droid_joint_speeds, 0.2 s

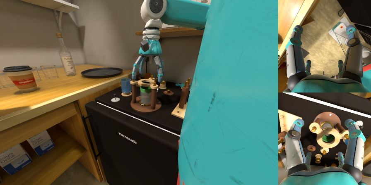R joints 3 90 4 131 93 -94 73, 292 -423 152, 0 0 -100, 86 -51 0, 126, tips 0 -70 123, 69 0 123, 0 70 123, -70 0 123. L joints 91 38 -65 87 -84 99 -22, 477 103 233, 0 0 -100, 0 -100 0, 126, tips 0 73 123, 73 0 123, 0 -73 123, -73 0 123. Torso joints 472. Base. Head -58 25. Camera 125 -78 248, 48 -77 -42, -85 -53 0

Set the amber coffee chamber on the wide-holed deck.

[-0.04, 0.05, 0.10, -0.33, 0.01, -0.04, -0.43, 0.16, 0.000, 0.060, 0.000, -0.061, 0.000, -0.001, 0.000, -0.062, 0.000, 0.064, 0.000, -0.001, 0.00, 0.00, 0.00, -0.01, 0.00, 0.00, 0.00, 0.00, 0.000, 0.000, 0.000, 0.000, 0.000, 0.000, 0.000, 0.000, 0.000, 0.000, 0.000, 0.000, 0.000, 0.000, 0.000, 0.00, 0.00, 0.00]
